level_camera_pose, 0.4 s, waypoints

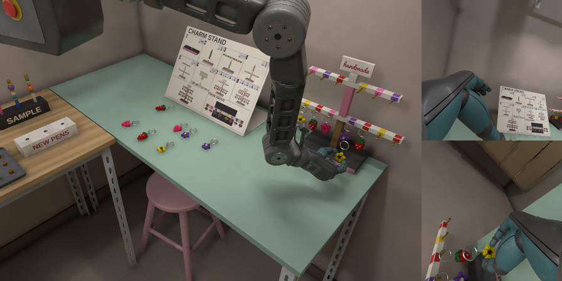R 376 641 750, 70 23 67, 53 46 -71, 15, tips 15 27 124, 15 68 125, 7 45 63, -11 43 56. L -542 396 1118, 83 52 -21, -45 38 -81, 96, tips 15 12 123, 21 -106 124, 4 -106 125, -13 -107 122. Base. Camera 724, 0 61 79, 100 0 0
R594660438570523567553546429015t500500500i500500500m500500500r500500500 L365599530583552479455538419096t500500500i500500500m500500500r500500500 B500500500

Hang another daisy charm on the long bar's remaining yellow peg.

R613655435568500573565548440000t501513497i502486497 L365599529
